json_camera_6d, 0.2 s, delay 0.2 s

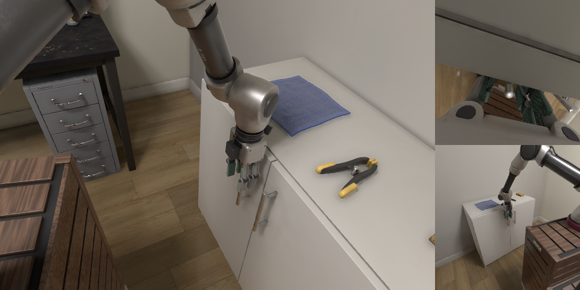R 62 81 770, -6 72 69, 45 64 -63, 45. Camera 1303, 6 -72 -69
{"arm": {"position": [0.062, 0.081, 0.770], "rotation": [0.892, -0.270, 0.363, 0.449, 0.638, -0.626], "gripper": 0.045}}

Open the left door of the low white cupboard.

{"arm": {"position": [0.062, 0.081, 0.769], "rotation": [0.891, -0.269, 0.364, 0.449, 0.637, -0.627], "gripper": 0.000}}
